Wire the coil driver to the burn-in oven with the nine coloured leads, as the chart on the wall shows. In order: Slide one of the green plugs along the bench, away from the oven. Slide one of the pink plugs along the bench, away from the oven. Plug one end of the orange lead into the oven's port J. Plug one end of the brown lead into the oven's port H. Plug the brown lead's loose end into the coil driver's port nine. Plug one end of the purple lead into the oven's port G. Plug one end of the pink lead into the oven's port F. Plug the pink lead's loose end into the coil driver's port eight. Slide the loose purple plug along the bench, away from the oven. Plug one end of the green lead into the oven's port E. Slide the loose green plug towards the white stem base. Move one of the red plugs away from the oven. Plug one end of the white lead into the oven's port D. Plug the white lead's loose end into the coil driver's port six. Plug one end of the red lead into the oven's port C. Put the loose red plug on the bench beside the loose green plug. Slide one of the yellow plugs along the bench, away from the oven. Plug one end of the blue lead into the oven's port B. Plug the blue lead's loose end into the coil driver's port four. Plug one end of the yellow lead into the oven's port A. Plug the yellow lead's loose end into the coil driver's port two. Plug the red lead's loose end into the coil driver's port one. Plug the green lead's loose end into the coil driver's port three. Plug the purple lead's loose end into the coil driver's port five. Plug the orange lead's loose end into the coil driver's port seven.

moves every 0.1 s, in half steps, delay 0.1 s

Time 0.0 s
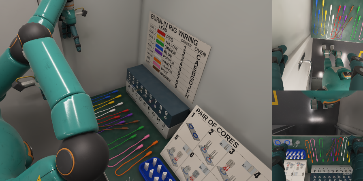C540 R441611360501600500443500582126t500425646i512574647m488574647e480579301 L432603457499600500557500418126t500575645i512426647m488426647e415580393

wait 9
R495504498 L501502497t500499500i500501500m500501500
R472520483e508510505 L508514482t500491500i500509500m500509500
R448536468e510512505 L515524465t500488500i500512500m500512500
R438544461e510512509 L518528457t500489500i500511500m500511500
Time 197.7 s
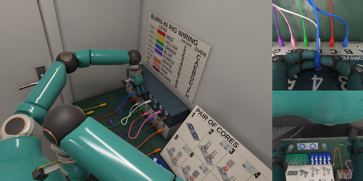C540 R471626309501600500447500585126t500425646i512574647m488574647e531583266 L510677457514599503454504589009t500514629i512488629m488487630e431614431

Lt500502501i500498501m500498500
hold
L500492500t500499500
L497474499
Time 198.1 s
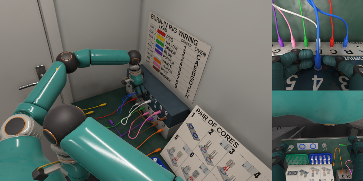C540 R471626309501600500447500585126t500425646i512574647m488574647e531583266 L510677457514599503454504589019t500519630i512483631m488483630e431614431

L491450499
L482430496e483470494
L463436497e463470497
L435474503500502500500e435490509
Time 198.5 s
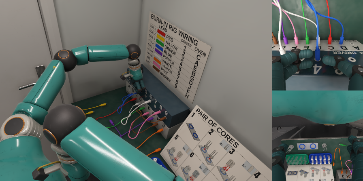C540 R471626309501600500447500585126t500425646i512574647m488574647e531583266 L508667457514599503454504589018t500518629i512483631m488483630e429611431

L413508513e414506515
L405518521e411510512
L407514524e415512506
L408514528499500503500e422514502
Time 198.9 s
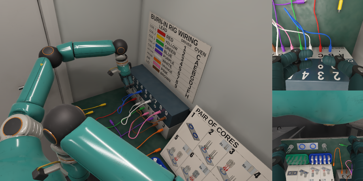C540 R471626309501600500447500585126t500425646i512574647m488574647e531583266 L491665459514599503455504589018t500518629i512483631m488483630e412610433

L409518530499502503500
L412530527
L419546517
L434564506
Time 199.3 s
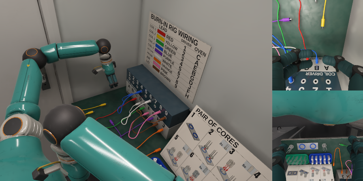C540 R471626309501600500447500585126t500425646i512574647m488574647e531583266 L471669465514599503455504589018t500518629i512483631m488483630e394614433

L450580493499500503500
L470588481
L483584478
L490568480
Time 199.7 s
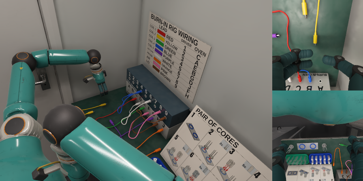C540 R471626309501600500447500585126t500425646i512574647m488574647e531583266 L460686464513599502455504589018t500518629i512483631m488483630e385618431

L494546485500502500500
L497522493
L499506498
hold
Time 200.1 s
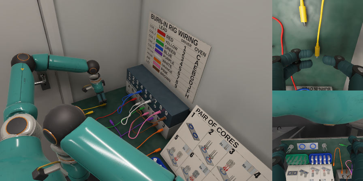C540 R471626309501600500447500585126t500425646i512574647m488574647e531583266 L458696461513599502456504590018t500518629i512483631m488483630e384619431

hold
L504518499500498500500
L506536500
L506542500
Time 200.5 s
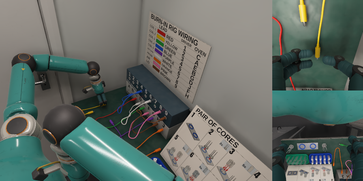C540 R471626309501600500447500585126t500425646i512574647m488574647e531583266 L458699460512599502455504589018t500518629i512483631m488483630e384620432

L502536499
L500530500
L500526500
L500516500
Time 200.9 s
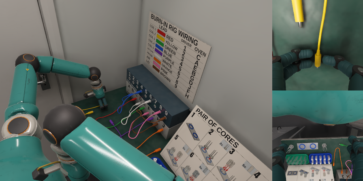C540 R471626309501600500447500585126t500425646i512574647m488574647e531583266 L459707460512599502455504589018t500518629i512483631m488483630e387621433

hold
hold
Lt500497500i500503501m500504500
Lt500496500i500504501m500505500
hold
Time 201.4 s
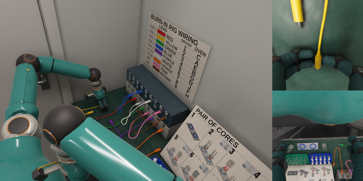C540 R471626309501600500447500585126t500425646i512574647m488574647e531583266 L459708460513599502455504589015t500516629i512485629m488484630e387621433

Lt500497500i500504501m500505500
L498506501t500502500i500504501m500500501
Lm500499500
Lt500501500i500499501m500501499
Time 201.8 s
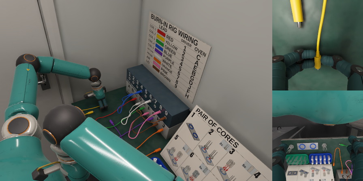C540 R471626309501600500447500585126t500425646i512574647m488574647e531583266 L459708460513599502455504589009t500515629i512489629m488488631e388621433

L499506503t500494497i500502499m500506497
Lt500488494i500506497m500510495
Lt500485491i500510495m500512493
L498506501t500487492m500512493
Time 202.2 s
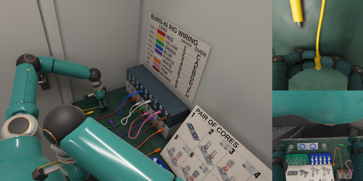C540 R471626309501600500447500585126t500425646i512574647m488574647e531583266 L459708460513599502455504589006t500512627i512490628m488489630e388621433

Li500511496
hold
hold
L499480503t500487493m500513494
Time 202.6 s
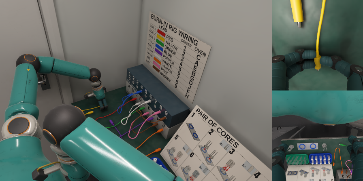C540 R471626309501600500447500585126t500425646i512574647m488574647e531583266 L459708460513599502455504589005t500512627i512490628m488489630e388621433

L499462509
L506460534499500496500
L514470559496498495500t500486491i500512494m500514493
L524484570493498494500
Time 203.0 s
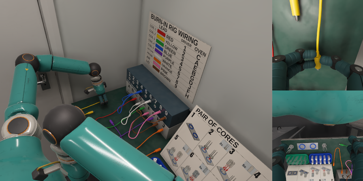C540 R471626309501600500447500585126t500425646i512574647m488574647e531583266 L460701465514599501455505589005t500512628i512490630m488490631e387620433

L534494568493500494500
L554498552494500496500
L574498532496500495500
L582500520499500496500e586510508
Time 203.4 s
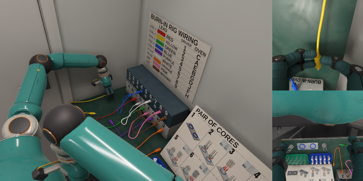C540 R471626309501600500447500585126t500425646i512574647m488574647e531583266 L470700478518598496455512588005t500512629i512491630m488490631e400622436

L580498515499500498500
L568496515499500498500t500488493i500509495m500511494
L549500516t500489494i500508496
L526500512
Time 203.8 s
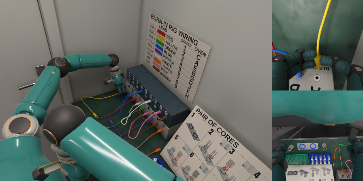C540 R471626309501600500447500585126t500425646i512574647m488574647e531583266 L486699481519598494455514588005t500512629i512491630m488490631e418625437

L510500505
hold
hold
hold
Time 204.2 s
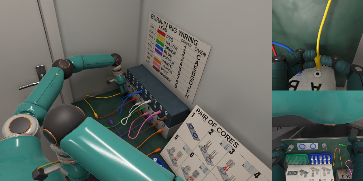C540 R471626309501600500447500585126t500425646i512574647m488574647e531583266 L488700482520598495455514588005t500512629i512491630m488490631e422627436

L503498503
L508498504499498503500
L511498502
L512498504
L510500505
